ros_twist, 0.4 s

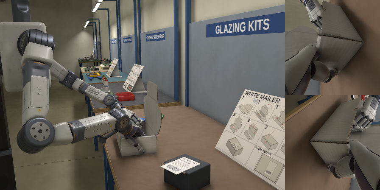R 444 -290 20, 54 -26 -80, 33 94 -8, 5, tips 16 36 123, 21 56 124, 4 56 124, -13 56 122, -27 56 109. L 534 -73 30, 56 -32 -77, 27 94 -20, 9, tips 16 -38 123, 21 -60 123, 4 -63 123, -12 -64 121, -27 -66 109. Base. Camera -101 -1285 480, 48 86 -18, 87 -49 -3

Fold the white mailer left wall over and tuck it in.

right_twist: {linear: {x: 0.000, y: 0.002, z: -0.001}, angular: {x: 0.00, y: 0.00, z: 0.00}}
right_gripper: {position: 0.000}
right_thumb: {thumb_x: 0.000, thumb_y: 0.000, thumb_z: 0.000}
right_index: {index_x: 0.000, index_y: 0.000, index_z: 0.000}
right_middle: {middle_x: 0.000, middle_y: 0.000, middle_z: 0.000}
right_ring: {ring_x: 0.000, ring_y: 0.000, ring_z: 0.000}
right_little: {little_x: 0.000, little_y: 0.000, little_z: 0.000}
left_twist: {linear: {x: 0.037, y: 0.019, z: 0.022}, angular: {x: 0.15, y: -0.24, z: -0.04}}
left_gripper: {position: 0.000}
left_thumb: {thumb_x: 0.000, thumb_y: 0.000, thumb_z: 0.000}
left_index: {index_x: -0.001, index_y: 0.004, index_z: -0.001}
left_middle: {middle_x: 0.000, middle_y: 0.004, middle_z: -0.001}
left_ring: {ring_x: -0.001, ring_y: -0.003, ring_z: 0.002}
left_little: {little_x: 0.000, little_y: -0.004, little_z: 0.001}
cmd_vel: {linear: {x: 0.000, y: 0.000}, angular: {z: 0.000}}
